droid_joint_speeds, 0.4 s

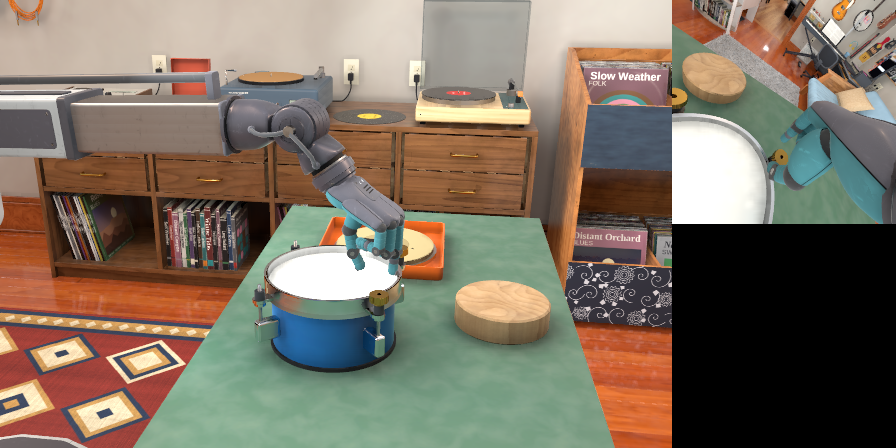R joints 33 93 231 -1 -57 2, 746 -434 174, 0 0 -100, 82 -57 0, 17, tips 16 22 122, 15 72 123, 6 36 86, -9 31 78, -19 32 70. Torso joints 609. Base. Camera 449 -1343 592, 24 91 -35, 97 -25 0

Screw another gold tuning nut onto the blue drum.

[-0.24, 0.04, -0.132, 0.07, -0.03, -0.09, 0.81, 0.000, 0.000, 0.000, 0.000, 0.000, 0.000, 0.000, 0.000, 0.000, 0.000, 0.000, 0.000, 0.000, 0.000, 0.000, 0.000, 0.000, 0.000, 0.000]
